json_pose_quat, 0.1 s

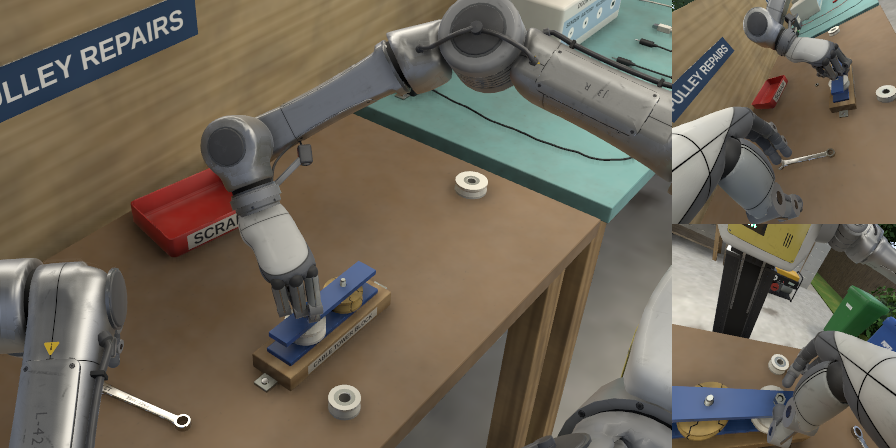R 558 23 82, -10 -10 -99, -88 46 4, 12, tips 16 31 122, 18 71 123, 7 47 80, -11 44 71. L 586 324 181, 0 0 -100, -58 82 0, 47, tips 13 -19 134, 26 -82 135, 6 -82 135, -11 -44 71. Base. Camera 6 628 861, 50 -61 -61, -77 -64 1
{"right": {"position": [0.558, 0.023, 0.082], "rotation": [0.072, 0.517, -0.853, 0.017], "gripper": 0.012, "thumb": [0.016, 0.031, 0.122], "index": [0.018, 0.071, 0.123], "middle": [0.007, 0.047, 0.080], "ring": [-0.011, 0.044, 0.071]}, "left": {"position": [0.586, 0.324, 0.181], "rotation": [0.000, -0.302, 0.953, -0.001], "gripper": 0.047, "thumb": [0.013, -0.019, 0.134], "index": [0.026, -0.082, 0.135], "middle": [0.006, -0.082, 0.135], "ring": [-0.011, -0.044, 0.071]}, "base": [0.000, 0.000, 0.000]}

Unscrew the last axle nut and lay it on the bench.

{"right": {"position": [0.558, 0.023, 0.083], "rotation": [0.071, 0.300, -0.951, -0.005], "middle": [0.007, 0.047, 0.079]}, "left": {"rotation": [0.000, -0.302, 0.953, 0.000], "thumb": [0.014, -0.019, 0.134], "ring": [-0.011, -0.044, 0.072]}}
